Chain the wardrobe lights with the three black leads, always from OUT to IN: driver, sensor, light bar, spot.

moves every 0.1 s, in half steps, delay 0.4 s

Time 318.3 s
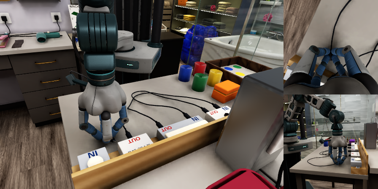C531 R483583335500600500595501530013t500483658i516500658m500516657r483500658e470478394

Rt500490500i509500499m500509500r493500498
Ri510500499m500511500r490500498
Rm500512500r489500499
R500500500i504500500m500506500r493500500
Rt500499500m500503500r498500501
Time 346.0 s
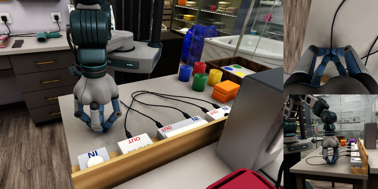C531 R477583345500600500600500510016t500484657i515500657m500519658r483500657e466473400

Rm500489494r513500493
R504502497t500504498i491500495m500487493r515500492
Rt500505497i490500494m500486492r516500491
Rt500505497i489500493m500485491r517500490
Rt500506497i488500493m500484491r518500490
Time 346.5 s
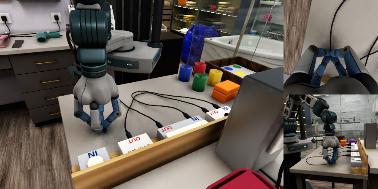C531 R477583344500600500600500510008t500488654i509500653m500515655r486500656e466473400

Ri487500492m500483490r519500489
Rt500507496i486500491m500482489r520500488
Rt500508495i485500490m500481488r521500487
R500500500t500509495i484500489m500480487r522500486
R500496500i483500488m500479486r523500485
R500490500t500510494i482500488m500478486r524500485
R500478500t500511494i481500487m500477485r525500484
R499470497t500511493i480500486m500476484r526500483
R498458492500504500500t500511494i481500487m500475483r526500482
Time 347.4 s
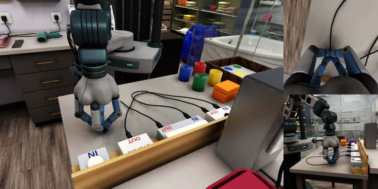C531 R477583344500600500600500510007t500488653i509500653m500514655r486500656e466473400

R495452481500512500500t500512493i480500486m500474482r527500481e490496510
R489462459498528499500t500512492i479500485m500473481r528500480
R484480438498540499500t500513492i479500484m500472480r529500479
R485494432499540497500i478500483m500471479r530500478
R489502441498536499500t500511493i481500486m500474482r527500481
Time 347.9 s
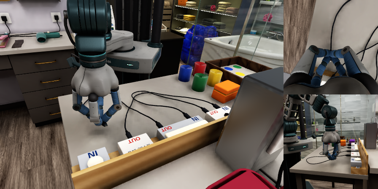C531 R477575343500600500600500508006t500489653i507500652m500514655r487500655e466471403

R493506455498526499500t500505497i489500493m500482489r520500488
R499510465498516499500t500499500i497500498m500490494r511500494
R502512476498508499500t500493503i506500503m500499499r502500499
R503510486t500492503i509500503m500501500r499500500
Ri507500503r499500500
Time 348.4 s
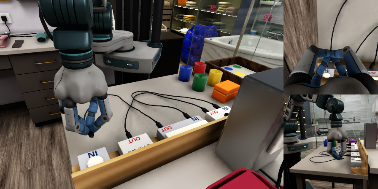C531 R473571328501600499597499475006t500489653i507500652m500514655r487500655e465476395

R501502498499500502500t500506497i492500495m500488494r512500493
R500500500t500516491i477500485m500476485r525500484
Rt500520488i472500480m500472480r529500479
Rt500495504i508500505m500505504r492500504
Rt500493505r491500505
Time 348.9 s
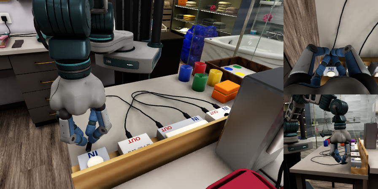C531 R474574323501600498595498470015t500481656i515500655m500515655r486500655e466480390

Rm500505504
Rt500499500i499500500m500498499r502500500
R499500502500502500500t500506496i490500494m500489494r511500494
R501500507500510500500t500503498i494500496m500494496r506500496
R501498514500520500500t500495501i507500501m500507501r493500501
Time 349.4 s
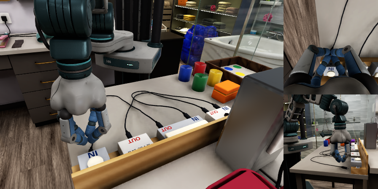C531 R474574323501600498595499470012t500483656i514500656m500515656r486500656e466480390

R503498523502530501500t500488503i515500504m500514503r485500503
R503498527503536499500m500514503r486500503
R503498527503534499500m500509502
R501498523502528501500
R501498514502520501500m500501500
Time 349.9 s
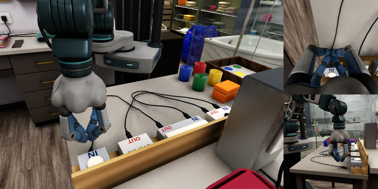C531 R474573325500600498592499460013t500482655i514500655m500515655r486500655e467479392

R501498510502512501500i501500500
R500500504500506500500
hold
hold
hold
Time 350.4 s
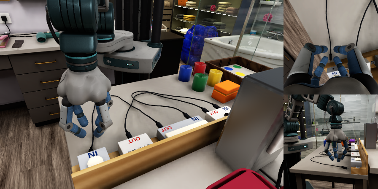C531 R475573331500600500578500438033t500474657i525500658m500526658r474500657e467476395

hold
R499512502500496500500t500502500i496500499m500496499r503500499
R499528502500490500500t500508497i487500495m500488495r512500495
R498534499500490500500t500503499i495500498m500495498r505500498
R498534499500494500500t500508497i488500495m500488495r513500495
R500528500500496500500t500497502i506500503m500506503r494500503
